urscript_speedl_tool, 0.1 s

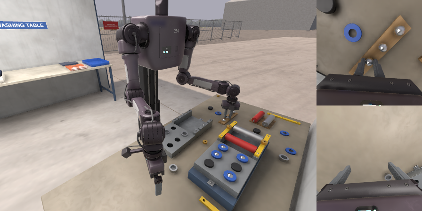R -19 498 354, 0 100 0, -28 0 96, 110. L 509 590 907, 0 100 0, 97 0 -23, 23. Base. Camera 619, 0 48 88, 100 0 0

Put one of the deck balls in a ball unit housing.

speedl(in_tool([0.000, 0.000, 0.000, 0.00, 0.00, 0.00]), a=5) # right
rq_move(0) # right
speedl(in_tool([-0.023, -0.006, -0.101, 0.01, 0.01, 0.09]), a=5) # left
rq_move(225) # left
set_base([0.000, 0.000, 0.00])
